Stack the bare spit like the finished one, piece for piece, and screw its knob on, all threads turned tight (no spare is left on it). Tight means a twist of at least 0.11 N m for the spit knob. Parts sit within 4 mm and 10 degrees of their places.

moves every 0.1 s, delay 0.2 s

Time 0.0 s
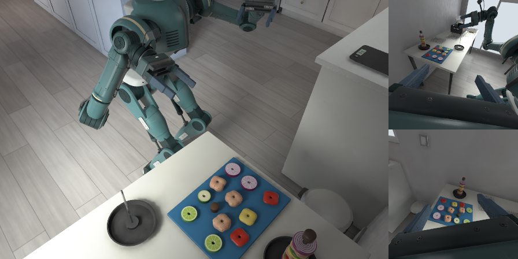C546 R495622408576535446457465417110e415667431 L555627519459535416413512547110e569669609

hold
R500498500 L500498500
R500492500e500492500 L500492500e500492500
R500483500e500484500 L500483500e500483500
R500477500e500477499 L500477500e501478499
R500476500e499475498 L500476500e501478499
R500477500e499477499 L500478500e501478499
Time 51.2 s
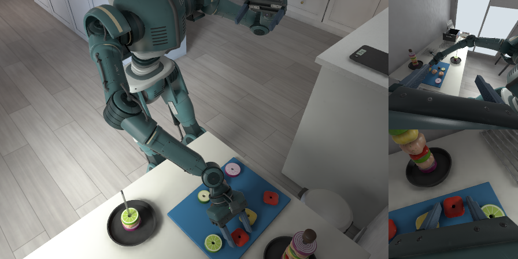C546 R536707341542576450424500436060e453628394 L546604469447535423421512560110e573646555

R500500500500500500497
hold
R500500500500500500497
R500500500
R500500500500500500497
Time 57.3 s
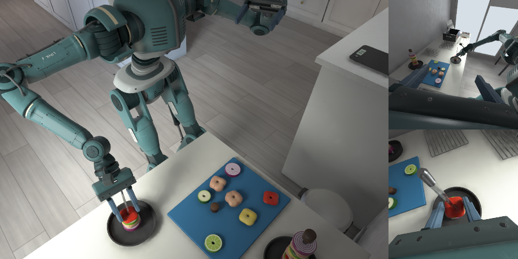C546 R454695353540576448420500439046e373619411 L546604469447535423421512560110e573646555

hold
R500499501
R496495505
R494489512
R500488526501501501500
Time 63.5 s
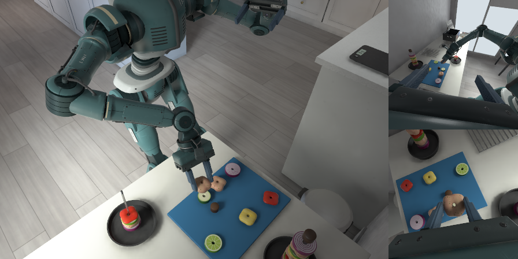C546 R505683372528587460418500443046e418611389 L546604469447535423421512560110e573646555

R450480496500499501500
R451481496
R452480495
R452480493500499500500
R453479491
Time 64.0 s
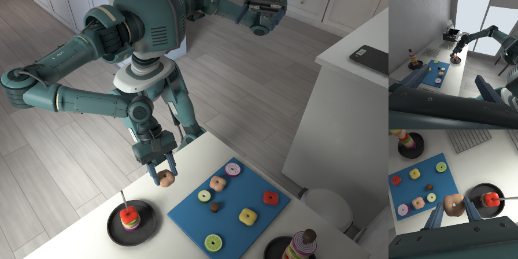C546 R479672370528588461419500441046e389613399 L546604469447535423421512560110e573646555

R455480489e469516530
R460482489e476516526
R467485490501499500500
R478490493
R487494496
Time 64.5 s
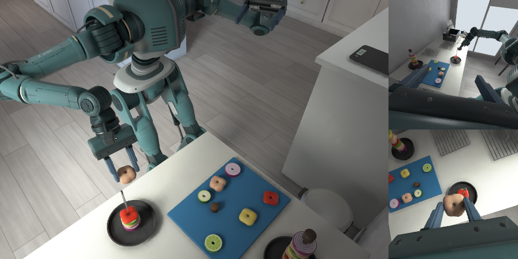C546 R453660364529587461420500440046e368622417 L546604469447535423421512560110e573646555

R494497497
R498499499
hold
R500500500
hold
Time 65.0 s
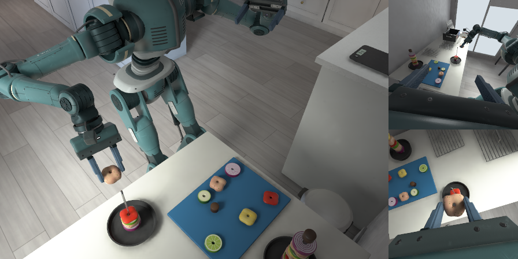C546 R447658362529588462420500440046e366623419 L546604469447535423421512560110e573646555

hold
R505500494
R511500487
R514500483
R515501482
R511503487
R506506493
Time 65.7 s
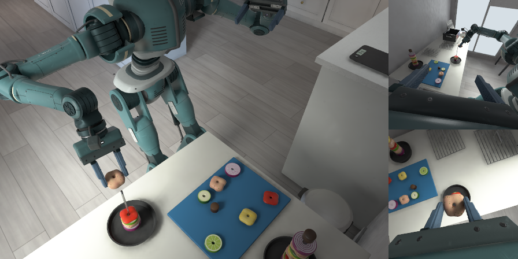C546 R451658357529588462420500440046e370620414 L546604469447535423421512560110e573646555

R502508498
R500510499
R499515500
R499521500
R500530500
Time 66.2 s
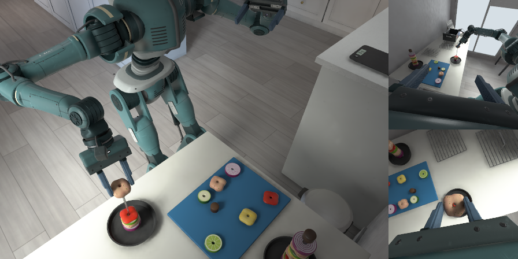C546 R454662354529588462420500440046e373618411 L546604469447535423421512560110e573646555

R500537499
R500540499
R500539500
R500533500499500500500
R500526500
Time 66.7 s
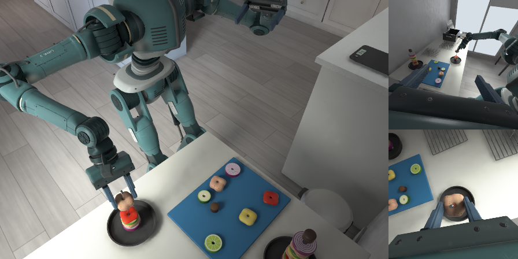C546 R454681354529588462420500440046e374617410 L546604469447535423421512560110e573646555

R500519500
R500512500
R500505500
hold
hold
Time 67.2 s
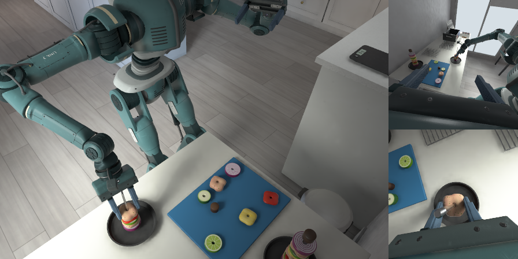C546 R454692354529588461420500440046e376617408 L546604469447535423421512560110e573646555

hold
hold
hold
R501499500
hold
hold
hold
R500500500500500500517
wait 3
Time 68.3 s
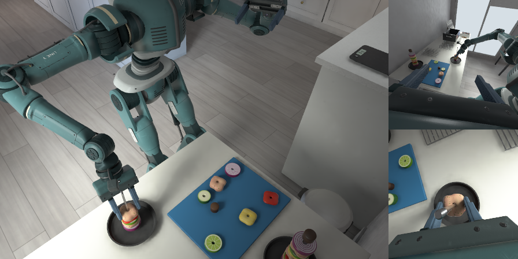C546 R454692354529588462420500440056e377617408 L546604469447535423421512560110e573646555

R497497503
R493491508e490506511
R492483518e483507517
R495476530500498500500e481508521
R509478530500496500500e491503510
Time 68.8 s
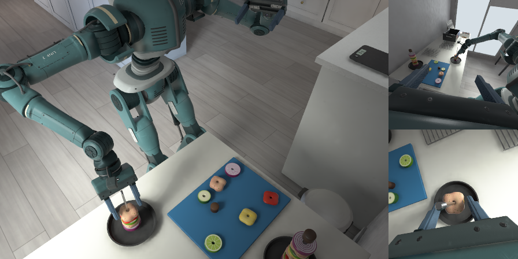C546 R453690355529588461420500440063e374618410 L546604469447535423421512560110e573646555

R530488519500495500500e512496487
R546499506500494500497
R553505499500494500500
R554507496499495499500
R554508496499495499500
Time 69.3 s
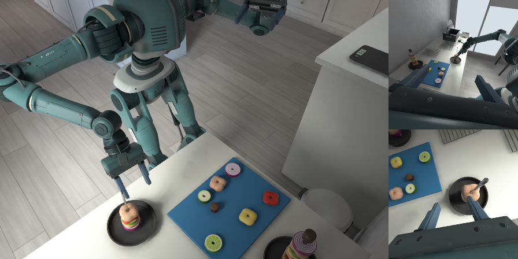C546 R463682366532587463425500434062e376618408 L546604469447535423421512560110e573646555

R554508496499495499500e551489474
R554507495500495499500e553492478
R553507495500495499500e553496483
R552508496499494499500e550497488
R553507496499494499500
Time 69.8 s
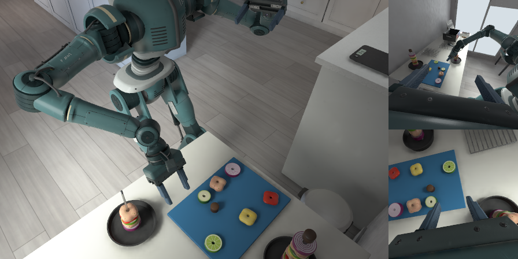C546 R493687364536587466431500427060e403612392 L546604469447535423421512560110e573646555

R553507495500495499500
R553508496500495499500
R553508496499495499500
R549507496499495499500
R543507496500495499500
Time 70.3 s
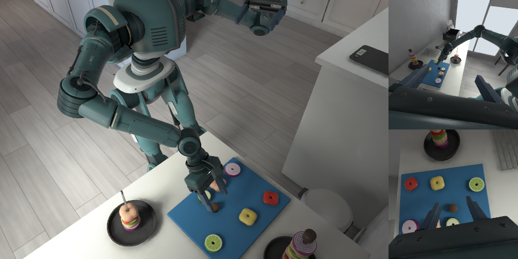C546 R521691362540586469439500421060e432613389 L546604469447535423421512560110e573646555

R530508497
R516510498
R506509499499499500500
R502505499
R500502499
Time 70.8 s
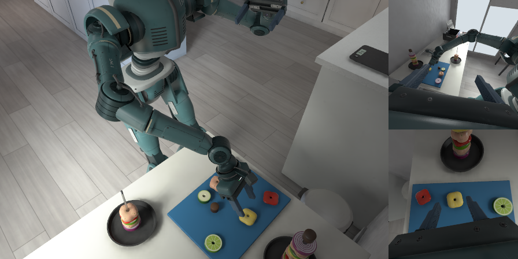C546 R541696360543586471444500417060e451619392 L546604469447535423421512560110e573646555

hold
hold
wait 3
R499500500
hold
hold
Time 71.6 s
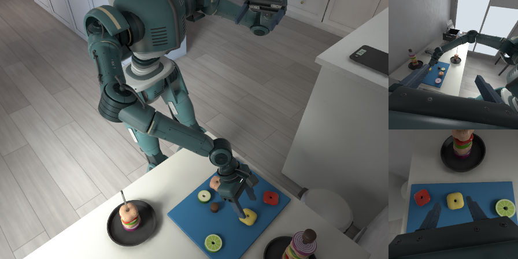C546 R542697360543585471445499417060e451620392 L546604469447535423421512560110e573646555

hold
R501507498
R502515496e508508503
R504520495501500499500e509510505
R505520496
R504517497
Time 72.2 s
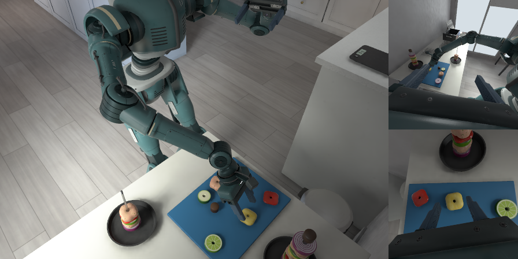C546 R542700359543586471445499417060e453621393 L546604469447535423421512560110e573646555

R503512498
R501506499
hold
hold
R500500500500500500497
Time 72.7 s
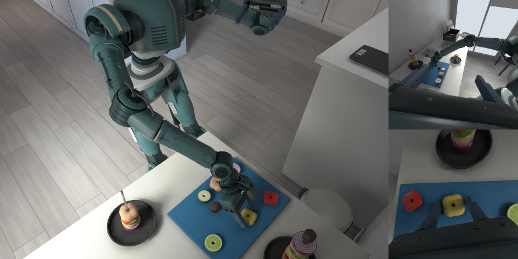C546 R544708358544585472445501416060e457627395 L546604469447535423421512560110e573646555

hold
R500500500500500500497
hold
R500500500500500500497
hold
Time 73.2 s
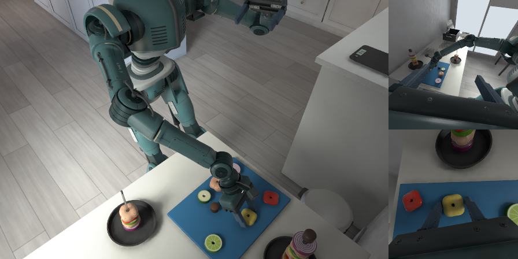C546 R544708358544585472445500416055e457627395 L546604469447535423421512560110e573646555

R500500500500500500497
hold
R500500500500500500497
hold
R500500500500500500497
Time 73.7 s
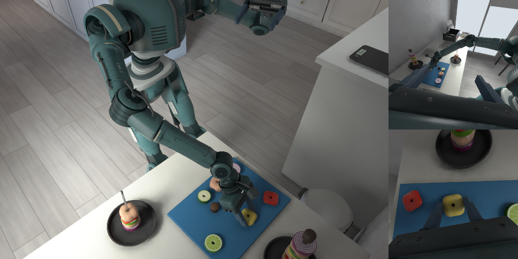C546 R544708358544585472445500416047e457627395 L546604469447535423421512560110e573646555

hold
R500498500
R500490500
R498479500
R490467501500501500500
R478462503500502500500
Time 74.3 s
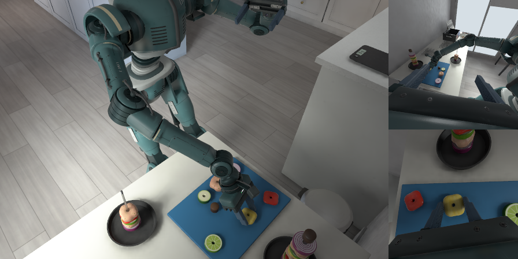C546 R544705358544585472445500417046e456626395 L546604469447535423421512560110e573646555

R464467504500504500500
R453476506500505500500
R448481507500505501500
R447482507500505501500
R447481507500505500500e446488503
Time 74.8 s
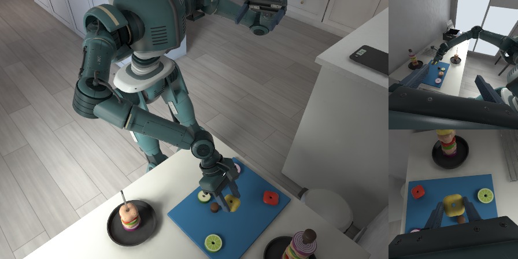C546 R526689360542585469440500420046e438613389 L546604469447535423421512560110e573646555

R447482508500505500500
R447482508500506501500
R447481507500506501500
R447482507500505500500
R447482507500505500500
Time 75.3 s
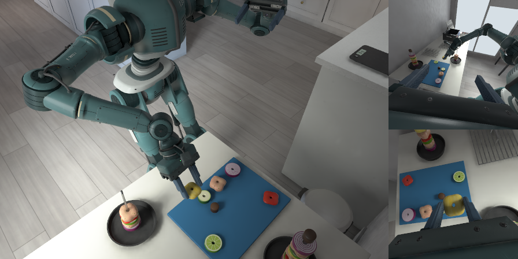C546 R497678364538585464432500427046e408609391 L546604469447535423421512560110e574646555

R447481504500505501500
R446480501501506501500
R446479497501506501500
R448479493500505501500
R455480491500504500500
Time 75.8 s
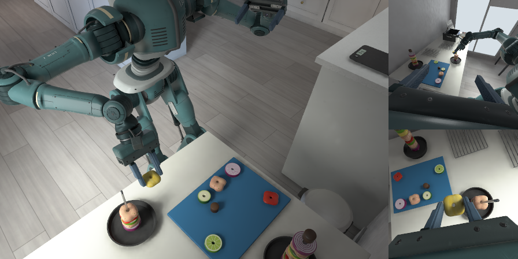C546 R469667366535585461425500434046e379617405 L546604469447535423421512560110e574646555

R462483490501504500500
R473488491501503501500
R484493494500502501500
R493496497
R497498498
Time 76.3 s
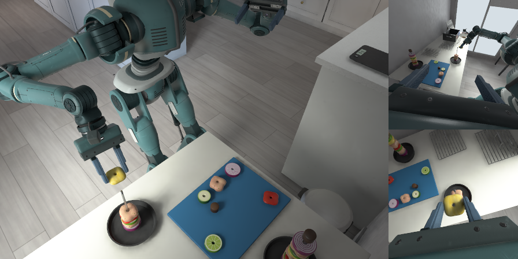C546 R449658362531585459420500440046e366624419 L546604469447535423421512560110e574646555

hold
hold
hold
R505501494
R510501487
R513501482
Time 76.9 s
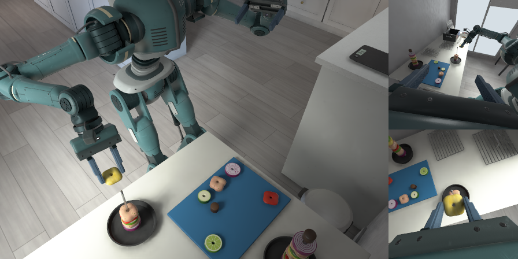C546 R448658361531585458420500440046e367624419 L546604469447535423421512560110e574646555

R513501482
R509504488
R504507495
R500509499
R500511500
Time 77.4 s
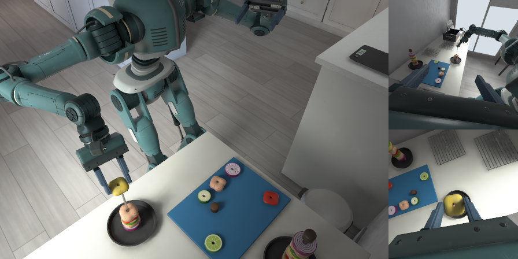C546 R454659353531586459420500440046e371620413 L546604469447535423421512560110e574646555

R500519500
R500528500
R500535499
R499539499
R499535499
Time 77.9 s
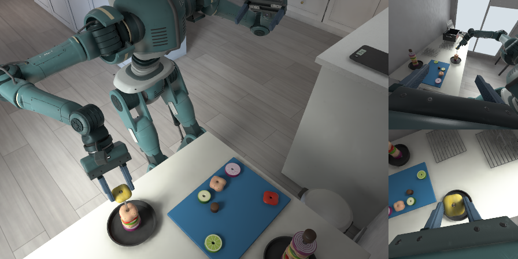C546 R454668353531586459420500440046e371620413 L546604469447535423421512560110e574646555

R499529499
R499520499
R499513499499501500497
R499506499
R499502499500500500500
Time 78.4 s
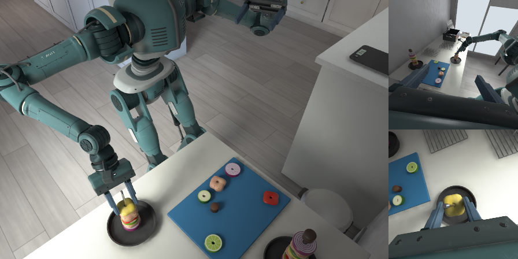C546 R454685353531586459420500440046e373619411 L546604469447535423421512560110e574646555

hold
hold
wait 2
R499500499500500500517
hold
hold
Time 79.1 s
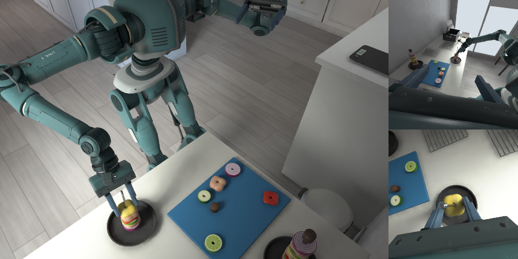C546 R454687353532585459420501440045e373619411 L546604469447535423421512560110e574646555

hold
R501499500
hold
R498497503
R494492507
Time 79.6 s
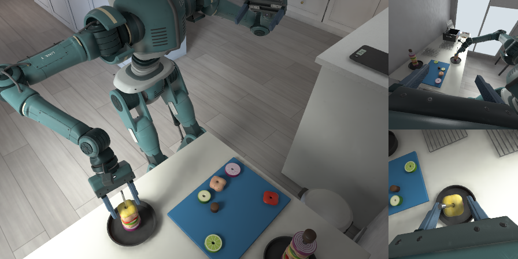C546 R454687353532585459420501440062e373619411 L546604469447535423421512560110e574646555

R496481508
R503468505500499500500e496505506
R513462498500498501500
R523462488500497500500
R532472483501497500500
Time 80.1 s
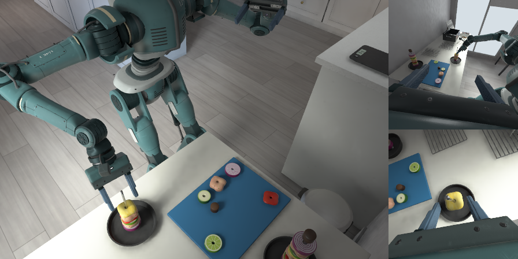C546 R453678356532585459420500439062e370620414 L546604469447535423421512560110e573646555

R541483481500497500500
R545499484500496500500
R545514488500497500500
R544524491500497500500e541487478
R542528492500497500500
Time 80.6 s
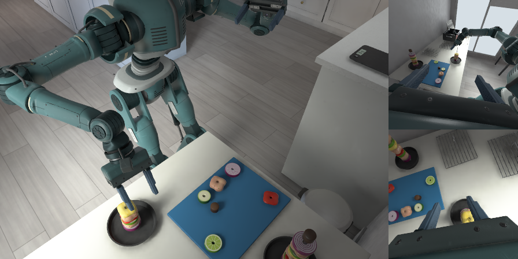C546 R471666348534586461424500435062e385613401 L546604469447535423421512560110e573646555

R542528492499497500500
R542530493500497500500
R542530493500497500500
R541529493500498499500
R538527494500498499500
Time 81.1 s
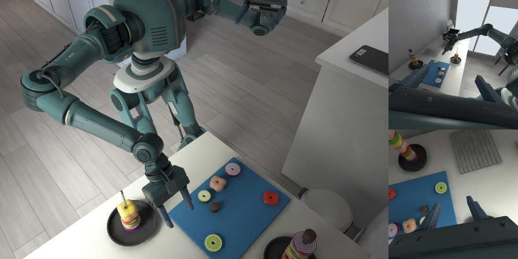C546 R495681343535586463428500430062e409610391 L546604469447535423421512560110e573646555

R533525494500498500500
R523521496500498500500
R511516498
R504510499
R501505499
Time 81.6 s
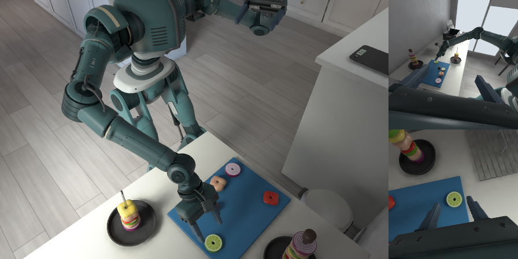C546 R513694340537586465431500428062e431616389 L546604469447535423421512560110e573646555

hold
R500501500
hold
hold
hold
R500506498
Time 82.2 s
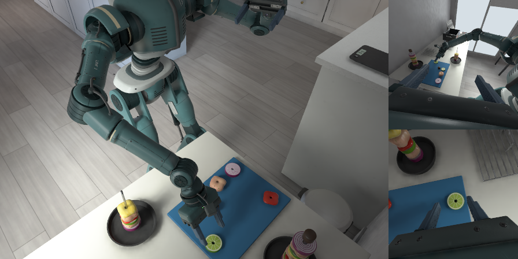C546 R515697340537586465431500427062e433618389 L546604469447535423421512560110e573646555

R502513496
R503519495
R503521494
R503518496
R503512497
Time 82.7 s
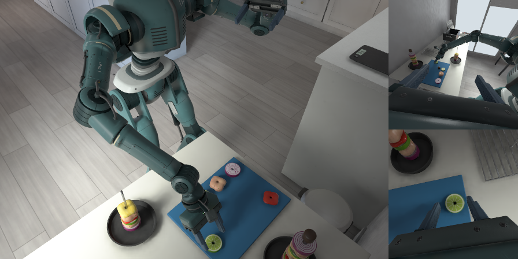C546 R515704338537586465431500427062e436621389 L546604469447535423421512560110e573646555

R501506499
hold
hold
R500499499500500500497
hold
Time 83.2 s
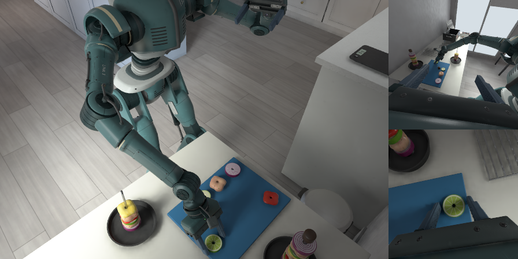C546 R516708337537586465431500427062e439625390 L546604469447535423421512560110e573646555

R500500500500500500497
hold
R500500500500500500497
hold
R500500500500500500497
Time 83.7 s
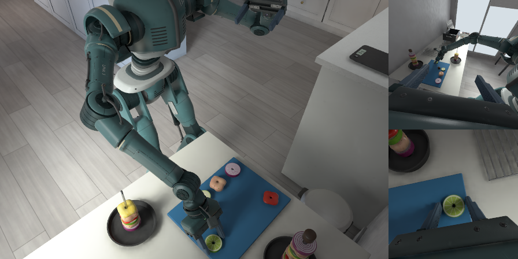C546 R516708337537586465431500427054e439625390 L546604469447535423421512560110e573646555

hold
R500500500500500500497
hold
R500499500
R500491500500500500497
R499481500e494486498
R495468502e485478497
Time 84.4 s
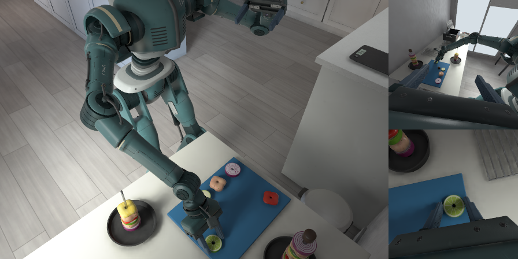C546 R516708337537586465431500427050e439625390 L546604469447535423421512560110e573646555

R487460505500501500500e475475496
R476461510500502500500e463475498 Le500501500
R466467514500502500500
R460469517500503501500
R460470517500503501500
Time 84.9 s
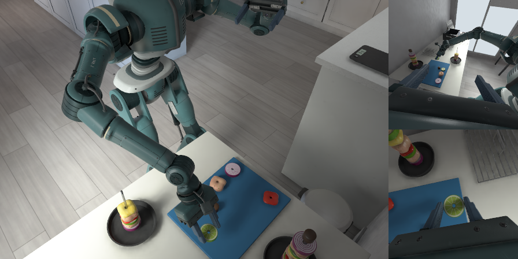C546 R511691339537586464430500428049e428614389 L546604469447535423421512560110e573646555

R460471517500503500500
R460471516500503500500
R460470516500503500500
R460470517501503500500
R459471517501503501500
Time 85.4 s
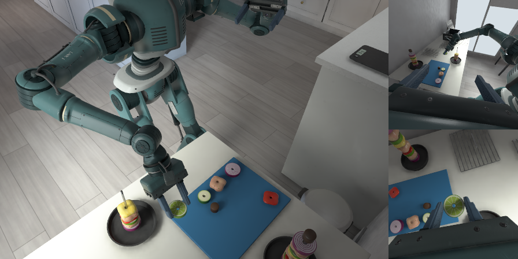C546 R489675348535586462426500432049e401610393 L546604469447535423421512560110e573646555

R459473517500503501500
R456477516500503501500
R453484513501503501500
R456492510501503500500e470523530
R461499507501502500500
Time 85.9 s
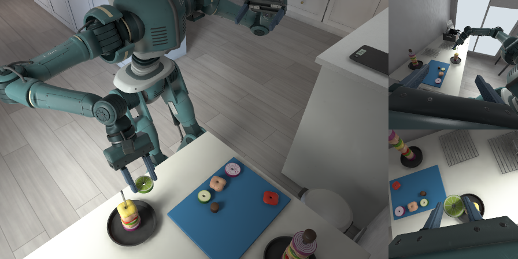C546 R464659358532586459422499437049e375618409 L546604469447535423421512560110e573646555

R472502504500502500500
R482503502
R491502501
R496501500501500501500
R499500500
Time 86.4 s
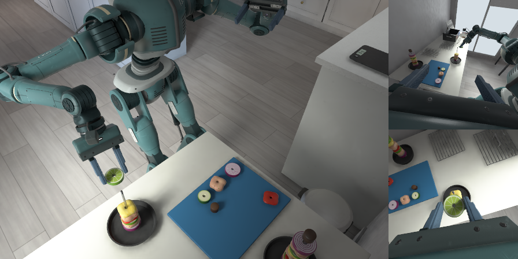C546 R449658361531586459420500440049e367625419 L546604469447535423421512560110e573646555

hold
hold
R505500493
R511501486
R515501482
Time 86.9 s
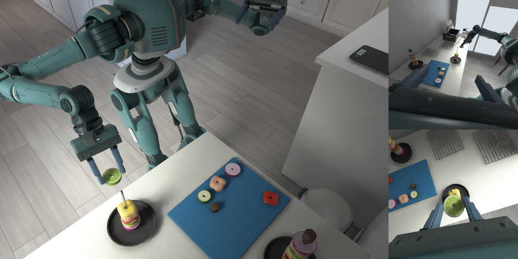C546 R448658361530586459420500440049e367625419 L546604469447535423421512560110e573646555

R514502483
R509505489
R503509496
R500512500
R500515500
